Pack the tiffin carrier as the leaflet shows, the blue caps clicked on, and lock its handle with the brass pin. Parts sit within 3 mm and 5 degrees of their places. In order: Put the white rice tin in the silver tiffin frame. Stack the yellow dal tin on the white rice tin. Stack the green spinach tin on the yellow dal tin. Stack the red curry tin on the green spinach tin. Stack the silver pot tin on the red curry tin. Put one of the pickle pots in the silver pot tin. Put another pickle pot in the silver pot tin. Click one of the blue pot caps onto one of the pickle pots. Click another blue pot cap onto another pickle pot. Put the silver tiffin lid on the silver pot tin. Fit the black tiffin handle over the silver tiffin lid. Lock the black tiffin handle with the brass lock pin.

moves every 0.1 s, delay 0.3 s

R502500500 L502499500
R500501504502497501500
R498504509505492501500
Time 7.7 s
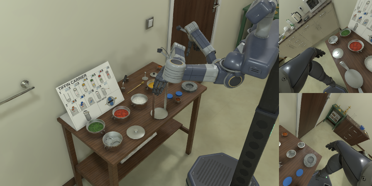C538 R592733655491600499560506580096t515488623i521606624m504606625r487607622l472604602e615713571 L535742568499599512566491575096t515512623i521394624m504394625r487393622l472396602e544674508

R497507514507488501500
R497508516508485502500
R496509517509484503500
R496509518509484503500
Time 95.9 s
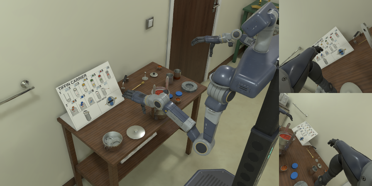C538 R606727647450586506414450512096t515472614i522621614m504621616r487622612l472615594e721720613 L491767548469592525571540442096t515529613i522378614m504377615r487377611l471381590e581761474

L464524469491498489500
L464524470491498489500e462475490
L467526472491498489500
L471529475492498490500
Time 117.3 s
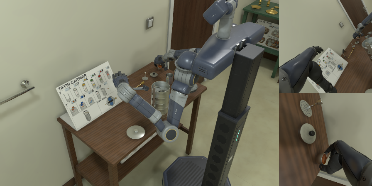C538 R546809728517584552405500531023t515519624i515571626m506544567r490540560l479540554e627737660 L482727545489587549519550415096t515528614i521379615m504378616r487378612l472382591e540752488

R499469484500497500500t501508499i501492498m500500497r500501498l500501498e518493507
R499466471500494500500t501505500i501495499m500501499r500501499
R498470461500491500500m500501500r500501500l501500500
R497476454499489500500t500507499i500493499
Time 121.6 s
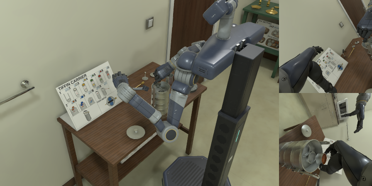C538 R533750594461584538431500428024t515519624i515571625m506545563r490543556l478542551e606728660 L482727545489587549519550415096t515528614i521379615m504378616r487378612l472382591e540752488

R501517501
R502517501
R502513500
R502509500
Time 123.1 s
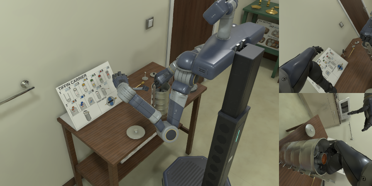C538 R533761595462585536431500428027t515517624i515573626m506545563r490543556l478542551e612734658 L482727545489587549519550415096t515528614i521379615m504378616r487378612l472382591e540752488

Rt500499500i500504500m500499502r500499501l500499501
Rm500499505r500500503
R502498500t500501500m500500506r500499504l501498505
R502492500m500500506r500499503l501499503
R501485500m500500505r500497504l501499505e491490504
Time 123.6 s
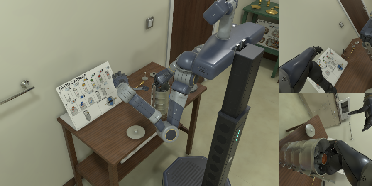C538 R533761595462585536431500428030t515515624i515577626m506544565r490543557l478541552e612734658 L482727545489587549519550415096t515528614i521379615m504378616r487378612l472382591e540752488

R501478499m500499505r500498504
R501472500r500498503l500500504
R501466500r500500502l500500502
R502464500r500500502
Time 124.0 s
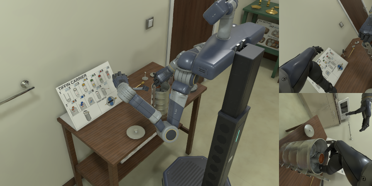C538 R533755595462585536431500428030t515516624i515577626m506544572r490540563l479539557e609731660 L482727545489587549519550415096t515528614i521379615m504378616r487378612l472382591e539753488

R502471500
R501480500r500501501
R501490500
R502497500
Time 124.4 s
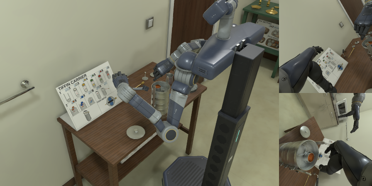C538 R533741595462585536431500428029t515516624i515577626m506544574r490540565l479539559e602724661 L482727545489587549519550415096t515528614i521379615m504378616r487378612l472382591e539753488

hold
hold
R509499508496502499500t500496500i500504500
R519498516491504498500t500493500i500507500e532509510
R527498524487507498500e548515511
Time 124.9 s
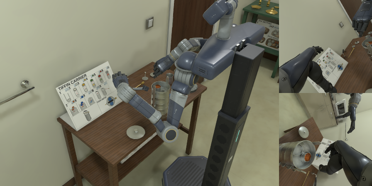C538 R533739595462585536431500428029t515516624i515577626m506544574r490540566l479539559e601722661 L482727545489587549519550415096t515528614i521379615m504378616r487378612l472382591e539753488

R533498529485508497500e560520506
R535498531484508496500e567521499
R535499531484508496500e568520490
R533505529484508496500e565521481
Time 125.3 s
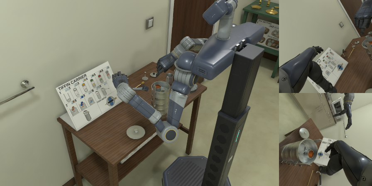C538 R542738602467591526425491434039t515510624i515584626m506544574r490540566l479539559e621729664 L482727545489587549519550415096t515528614i521379615m504378616r487378612l472382591e539753488

R529512526484508494500
R523523521485508493500
R517533517486508491500
R513540513487508490500
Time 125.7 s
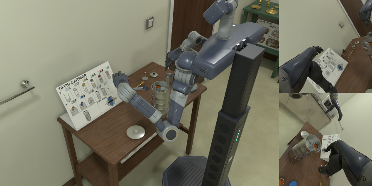C538 R557740615474596505417481447039t515510624i515584626m506544574r490540566l479539559e650739656 L482727545489587549519550415096t515528614i521379615m504378616r487378612l472382591e539753488

R511545511487508490500e521513470
R511546510487509490500
R511546511487509490500
R510546511487508489500
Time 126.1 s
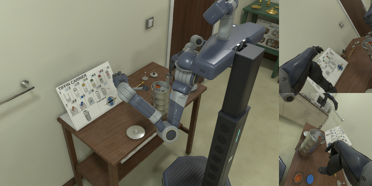C538 R564755621487598486409482462039t515510624i515584626m506544574r490540566l479539559e662747641 L482727545489587549519550415096t515528614i521379615m504378616r487378612l472382591e539752488

R510546511488508489500
R510547510488508491500
R509547508489507492500
R505538505493505494500
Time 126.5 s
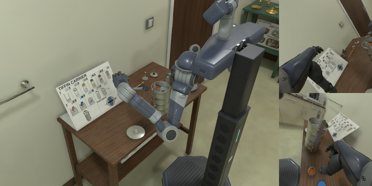C538 R569776625499594467403491478039t515510624i515584626m506544574r490540566l479539559e666750632 L482727545489587549519550415096t515528614i521379615m504378616r487378612l472382591e539752488

R502526502497503496500
R501513500
R501503500500500500500
hold
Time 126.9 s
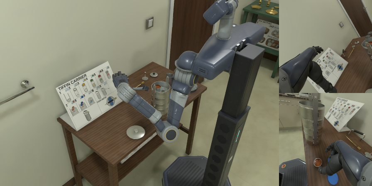C538 R572795628505588454401499487039t515510624i515584626m506544574r490540566l479539559e665752628 L482727545489587549519550415096t515528614i521379615m504378616r487378612l472382591e539752488

hold
hold
R501500499
R501505497
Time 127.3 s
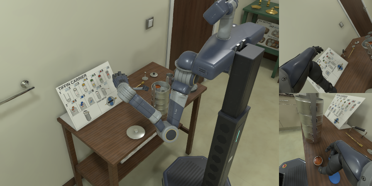C538 R572797628506588453401500488039t515510624i515584626m506544574r490540566l479539559e665752628 L482727545489587549519550415096t515528614i521379615m504378616r487378612l472382591e539752488

R501513493
R502519490
R502523488e503500496
R502521489e504497502
R502515493e504496505
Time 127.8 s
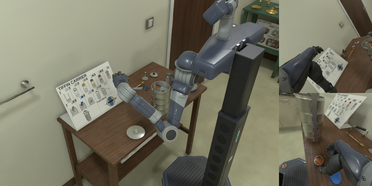C538 R572801626506588453401500488039t515510624i515584626m506544574r490540566l479539559e665753626 L482727545489587549519550415096t515528614i521379615m504378616r487378612l472382591e539752488

R502508496e502497504
R501503498
hold
R501500500
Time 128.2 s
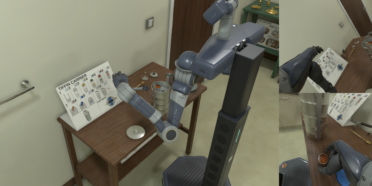C538 R572809622506588453401500488039t515510624i515584626m506544574r490540566l479539559e667752627 L482727545489587549519550415096t515528614i521379615m504378616r487378612l472382591e539752488

Rt500506500i500496500
hold
Rt500506500i500495500
Rt500504500i500495500
Rt500503500i500495500
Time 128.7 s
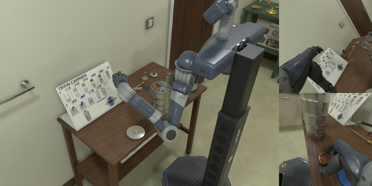C538 R572809622506588453401500488035t515512624i515582626m506544574r490540566l479539559e667752627 L482727545489587549519550415096t515528614i521379615m504378616r487378612l472382591e539752488

Rt500503500i500495500
Rt500504500i500494500
Rt500504500i500494500
Rt500501500i500499500
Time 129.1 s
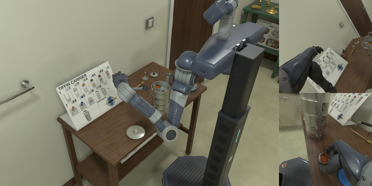C538 R572809622506588453401500488027t515518624i515576626m506544574r490540566l479539559e667752627 L482727545489587549519550415096t515528614i521379615m504378616r487378612l472382591e539752488

Rt500504499i500495499
Rt501508499i501491498m500500497r500500498l500500498
Rt501511498i501488497r500500497l501500497
Rt501511498m500500497r500500497
Rt501512498i501489498m500500497r500500497l501501498
